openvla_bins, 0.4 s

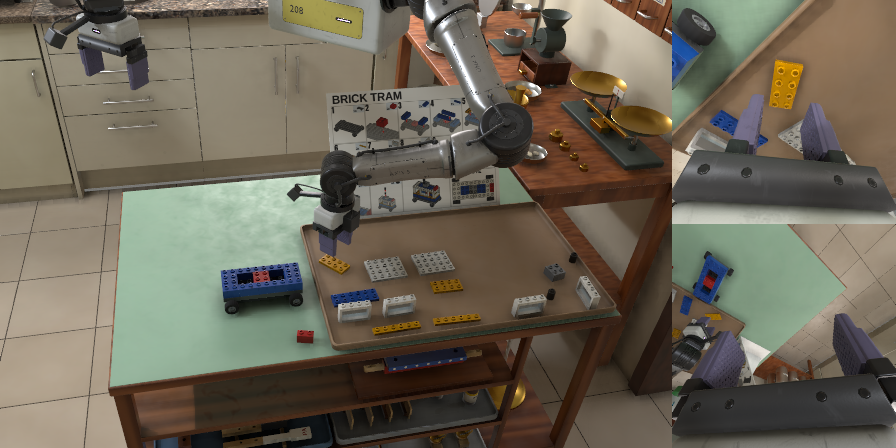R -393 -270 1181, -4 79 61, -88 -31 36, 94. L -1 39 1404, -4 79 61, 61 -46 64, 41. Base. Camera 958, 4 -79 -61

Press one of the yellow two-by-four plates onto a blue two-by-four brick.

128 128 128 128 128 128 255 127 148 143 128 128 128 112 128 128 128
